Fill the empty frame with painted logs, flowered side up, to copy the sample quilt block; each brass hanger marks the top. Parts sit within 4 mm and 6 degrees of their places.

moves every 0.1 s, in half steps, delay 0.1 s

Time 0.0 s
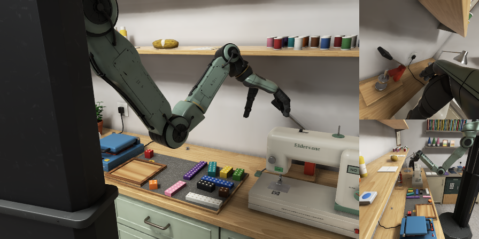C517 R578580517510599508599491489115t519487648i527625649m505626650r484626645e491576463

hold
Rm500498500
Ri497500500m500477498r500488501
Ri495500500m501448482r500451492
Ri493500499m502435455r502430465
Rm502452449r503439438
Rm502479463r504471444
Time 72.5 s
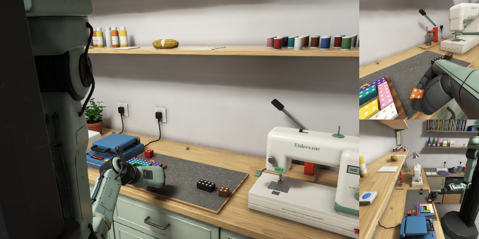C517 R469649517493572569599498511015t520531649i520579650m508552587r487548578e440622386

R500486500m500500496r500500497
R497472505500502500500m500500496r500500497
R489462520499512498500t501511498m500500496r500501497
R477460539501522496500
R467468556501530496500m500500496r500501497
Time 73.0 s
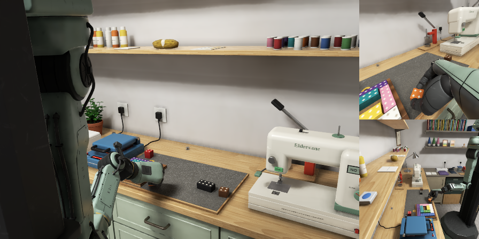C517 R468644519497572569600498507015t519531648i521578650m508552581r487548573e441622390

R462476566498536494500
R460480568498538494500m500501497r500501497
R461486564499538496500
R462492562497536497500
R466496559497532497500m500501499r500502499
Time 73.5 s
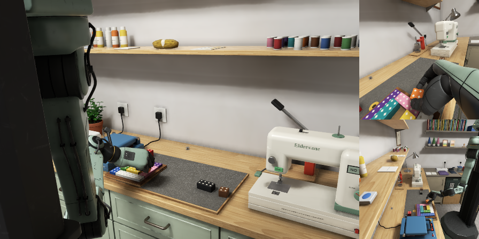C517 R460638536523572566596493474015t519531649i521578650m508553577r487550569e435619420

R471500553497530497500
R474502544497526497500
R480506534498518499500
R489508520500510500500
R496504507
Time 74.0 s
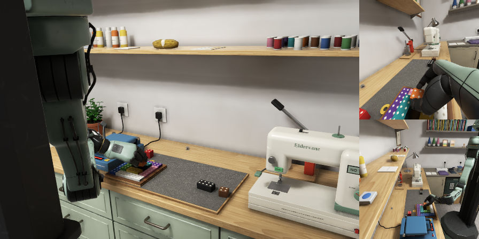C517 R453638549542572556586489450016t519531649i521578650m508554576r487552568e425608447

hold
hold
hold
R504500499502500506500
R505500497504500509500
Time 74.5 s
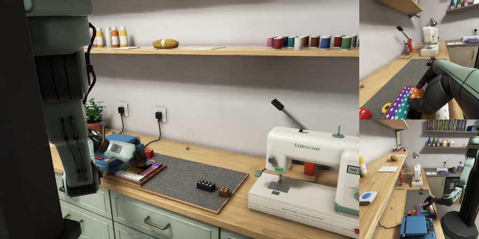C517 R452639549543571556585489449016t519531649i521578650m508554576r487552568e425607448

R503504497504500507500
R499510498
R500512500
R500514500
R500518500
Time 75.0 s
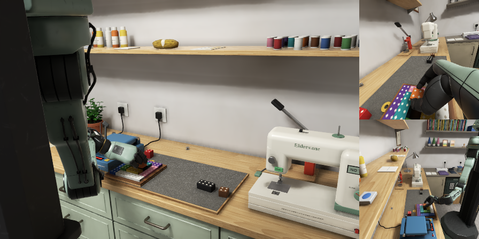C517 R453641549539572557586494448016t519531649i521578650m508554576r487552568e426608447

R500524500
R500524500
R500520500t501508498i501491498
R503512497t500503499i500497499
R505504497t500499500i500501500
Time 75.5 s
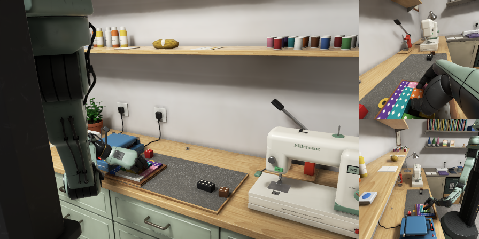C517 R453647549539572557585494448016t519531649i521578650m508554576r487552568e426608447

R505500497
Rt500499500i500501500
Ri500501500
Rt500497500i499503500
Rt500494500i499509500m500499504r500498503
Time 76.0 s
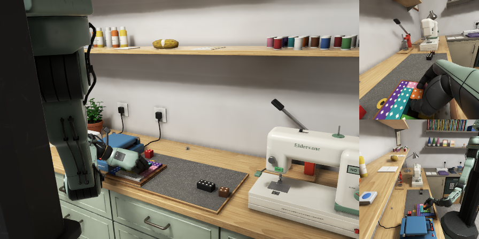C517 R454647549539572557586494449019t519529649i520580650m508554576r487552568e427608446

Rt500495500i499509499m500499507r500497507
Rt500498500i499508499m500500507r500497508
Ri500502500m500500507r500498507
R500496500i500499500m500500507r500499505
R500482500i500497500r500500504
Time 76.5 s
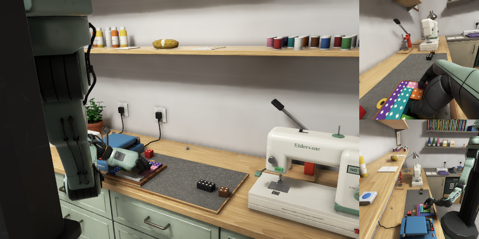C517 R454647549539572557586494449028t519524649i519590650m508553583r487548576e426608446

R501470504500496500500
R504468515502482499500m500500502
R511470526502468499500
R515476535504458501500
R518484543504448501500
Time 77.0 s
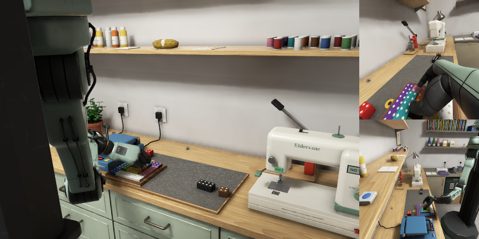C517 R455640552531572562592494460027t519525649i519588650m508553589r487548580e428610443

R519490547504444501500
R519492549506442500500
R520494551506440500500
R520496551507442502500
R518498545505448503500
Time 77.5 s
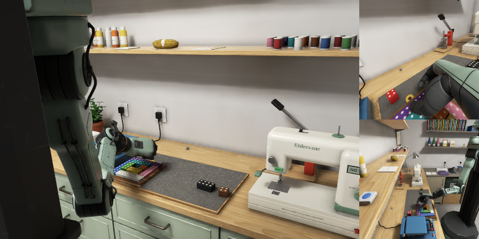C517 R458638566495570571599496511026t519525649i519588650m508553590r487548580e438615434

R516500539505454503500
R514500538505458503500
R514500538503460503500
R514502536503462503500
R513504534503464503500
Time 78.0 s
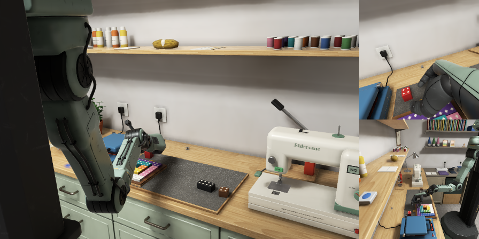C517 R460637577463568564585497552026t519525649i519588650m508553590r487548580e446613437

R514504536502464501500
R514502538501462502500
R512504536501464504500
R512506536501466504500
R510510530501470504500
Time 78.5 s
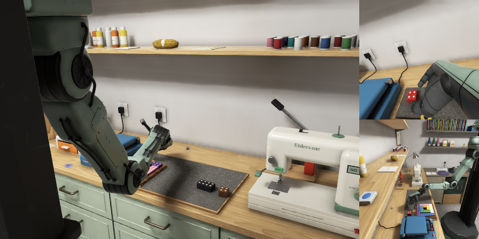C517 R463639586442566548562498578026t519525649i519588650m508553590r487548580e456605450

R508508523501478502500
R505506511500486500500
R501502504
hold
hold
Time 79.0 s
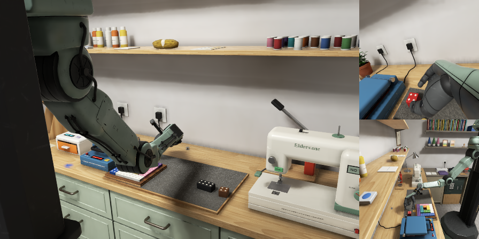C517 R464641591433565537547498588026t519525649i519588650m508553590r487548580e463596461

R487512507
R475524515t500501500i500499500
R475526515t500502500
R482522509t501506499i501495499m500500497r500500498
R491516504t500502500i500498500m499500500r500500501
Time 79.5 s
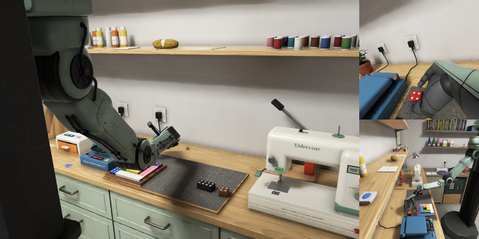C517 R460645593433565537547498588026t519525649i519587650m508553590r487548580e462594464

R496508501t500504500i500495500r500500501
R498506501i501494501r500500501
Rt500503500i500497500m500500501
Rt500504500i500496500
Rt500499500i500499500
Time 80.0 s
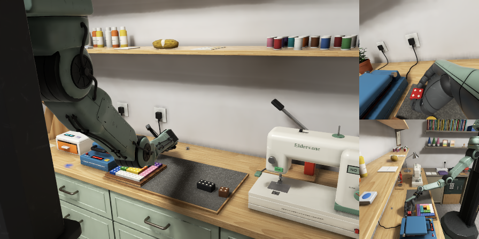C517 R459647594433565537547498588018t520530649i520581650m508552589r487548580e461593465

Rt500503499i500495499m500500499r500500499
Rt500506498i501492498m500500496r500500497
R500498500t501510498i501490498r500500496
R500486500m500500496
R499472496m500500496r500500497
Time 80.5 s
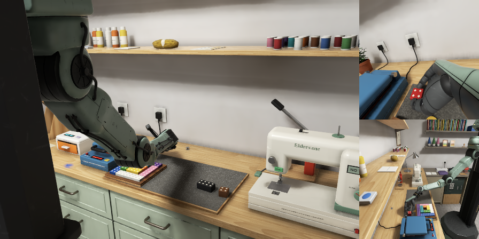C517 R459647594433565537547498588016t519531648i520579650m508553587r487549577e461593465

R495466481m500500496r500500497
R493466465m500500496r500500497
R489470449501502502500m500500496r500501497
R484474438m500500496r500501497
R480482431
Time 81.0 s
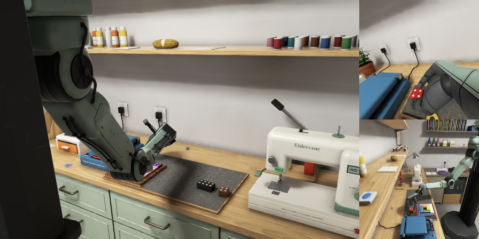C517 R457639587434565538548498588015t519531648i520579650m508553581r487549573e458602455

R480486423501502502500m500501497r500501497
R477490411
R476494407500500500500
R478500417500500500500m500501499r500501498
R481506435501500502500
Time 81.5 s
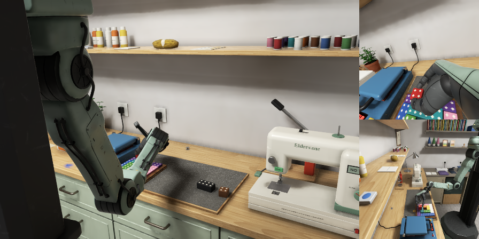C517 R451635564435565540551498586016t519531648i520579650m508554576r487550569e452615433

R486510456499500502500
R493510475
R497506490
hold
R500500500
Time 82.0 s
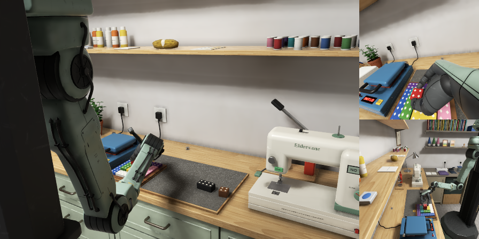C517 R448637554435564540551498586016t519531648i520579650m508554576r487551567e448619422

hold
R500502500
R500508500501502502500
R502512499499504502500
R502512499
R500512500500502500500
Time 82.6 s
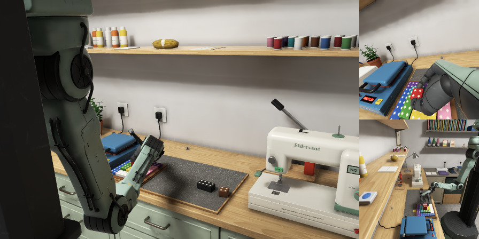C517 R449638554435564540552499585016t519531648i520579650m508554576r487551567e448619422

R500518500
R500522500
R500518500
R500512500t501505499i501495499
R499508498t500501500i500499500
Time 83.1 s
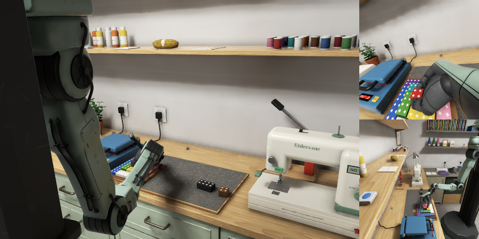C517 R449643554435564541553499585016t519531648i520579650m508554576r487551567e448619421

Rt500499500i500501500
hold
R500500500t500499500i500501500
Rt500499500i500501500
Rt500496500i499504500
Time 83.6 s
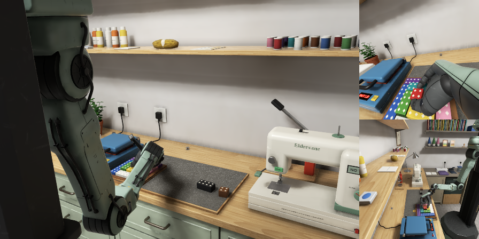C517 R449644554435564541553499585019t519530648i520581650m508554576r487551567e448619421

Rt500495500i499506500m500499506r500498505
Rt500496500m500499507r500499506
Rm500500507r500499506
R500498500m500500504r500499507
R500490500r500499506
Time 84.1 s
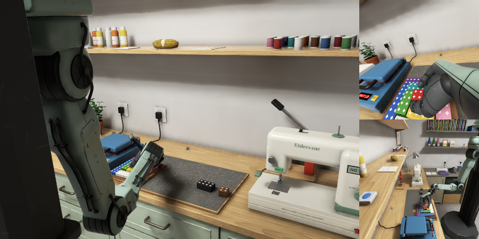C517 R449644554435564541553499585026t519525648i519587650m508553582r487550573e448619421

R502478499t500499501i500501500m500500503r500499505
R510464499t500496501i500504500
R522452498t500492500i500507500m500500503
R541444498i500507500m500500503
R557438497
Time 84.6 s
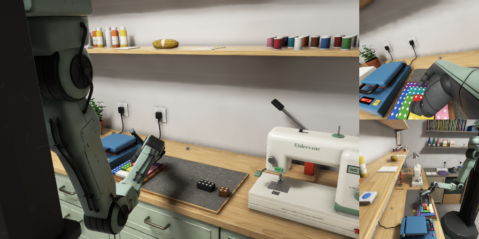C517 R451637553435564541553499585032t519521649i519591650m508553586r487548579e449619422

R565440497m500499502
R567448497
R559458495
R548468496
R537482499
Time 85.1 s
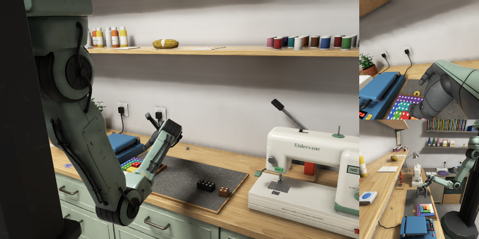C517 R468622552435564541553499585038t519517649i519596650m508552589r487548579e456616428

R525492500
R512498499
hold
hold
hold
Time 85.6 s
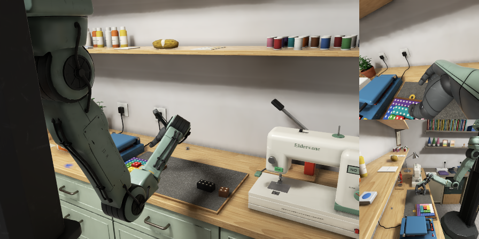C517 R474619552435564541553500585038t519517649i519596650m508552589r487548579e459615430

hold
hold
hold
hold
hold
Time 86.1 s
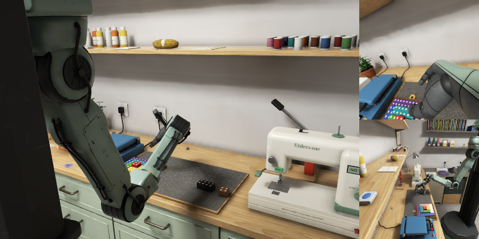C517 R474619552435564541553499585038t519517649i519596650m508552589r487548579e459615430

hold
hold
hold
hold
hold
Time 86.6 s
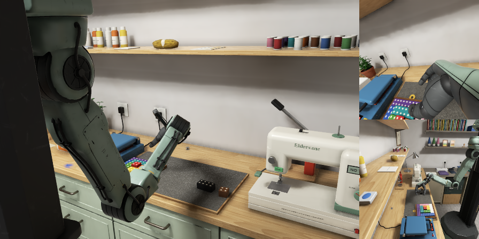C517 R474619552435564541553499585038t519517649i519596650m508552589r487548579e459615430

done
